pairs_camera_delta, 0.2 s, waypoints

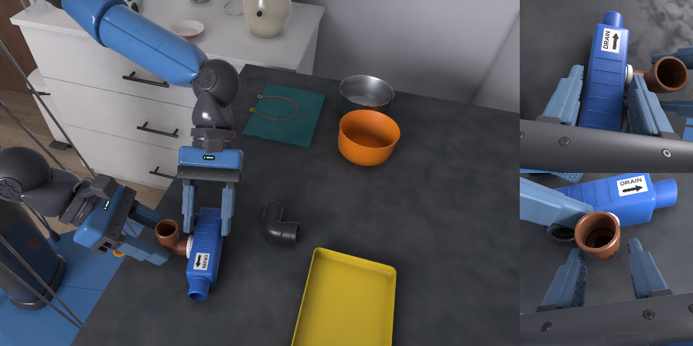R -155 111 614, 76 49 43, -8 73 -68, 45. L -83 83 607, -7 100 4, -100 -7 4, 48. Camera 558, 2 -68 -73

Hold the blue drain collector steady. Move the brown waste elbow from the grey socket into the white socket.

R: position x=-14 y=-12 z=-11 rotation rx=-0.1 ry=-0.4 rz=+0.4 | L: position x=+1 y=-20 z=-15 rotation rx=+0.3 ry=+0.0 rz=-0.1
